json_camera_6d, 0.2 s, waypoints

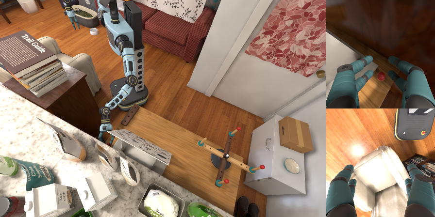R -860 -825 1461, -12 53 84, 51 76 -40, 112, tips 19 -66 131, 19 66 131, -19 66 131, -19 -66 131. L -395 239 1067, 7 100 5, -98 8 -19, 33, tips 19 25 131, 19 -25 131, -19 -25 131, -19 25 131. Base. Camera 1831, 12 -53 -84
{"right": {"position": [-0.860, -0.825, 1.461], "rotation": [0.851, -0.384, 0.358, 0.511, 0.760, -0.402], "gripper": 0.112, "thumb": [0.019, -0.066, 0.131], "index": [0.019, 0.066, 0.131], "middle": [-0.019, 0.066, 0.131], "ring": [-0.019, -0.066, 0.131]}, "left": {"position": [-0.395, 0.239, 1.067], "rotation": [0.194, 0.039, -0.980, -0.978, 0.082, -0.191], "gripper": 0.033, "thumb": [0.019, 0.025, 0.131], "index": [0.019, -0.025, 0.131], "middle": [-0.019, -0.025, 0.131], "ring": [-0.019, 0.025, 0.131]}, "base": [0.000, 0.000, 0.000]}

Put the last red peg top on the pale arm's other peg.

{"right": {"position": [-0.860, -0.825, 1.461], "rotation": [0.851, -0.384, 0.357, 0.511, 0.760, -0.402], "gripper": 0.112, "thumb": [0.019, -0.066, 0.131], "index": [0.019, 0.066, 0.131], "middle": [-0.019, 0.066, 0.131], "ring": [-0.019, -0.066, 0.131]}, "left": {"position": [-0.397, 0.253, 1.081], "rotation": [0.194, 0.038, -0.980, -0.978, 0.082, -0.190], "gripper": 0.034, "thumb": [0.019, 0.025, 0.131], "index": [0.019, -0.025, 0.132], "middle": [-0.019, -0.025, 0.131], "ring": [-0.019, 0.025, 0.131]}, "base": [0.000, 0.000, 0.000]}
